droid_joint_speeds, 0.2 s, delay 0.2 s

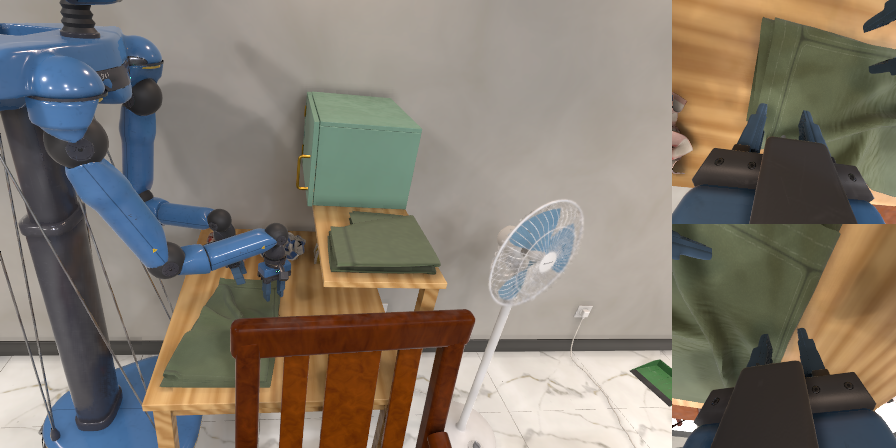R joints -28 18 79 0 -97 -92, 490 5 64, 0 0 -100, 87 50 0, 39. L joints -26 -16 115 -8 -83 27, 377 103 62, 30 0 -95, 1 -100 0, 47. Torso joints 707. Base. Camera 496 -1095 932, 14 87 -47, 99 -10 10

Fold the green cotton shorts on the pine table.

[-0.11, 0.11, -0.17, -0.01, 0.06, -0.60, 0.59, 0.01, -0.06, 0.02, 0.00, 0.08, 0.00, 0.56, 0.000, 0.000, 0.000, 0.00]
